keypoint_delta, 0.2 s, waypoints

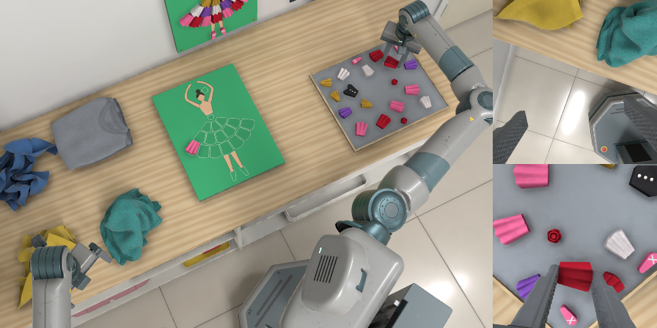R 473 1619 954, 0 100 1, -89 -1 45, 43. L -412 1375 186, 0 100 0, 59 0 81, 128. Base. Camera 2479, -1 94 34, 100 1 0

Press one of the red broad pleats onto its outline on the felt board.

R447479475499500509504501490 L500500500500500500500500500 B500500500
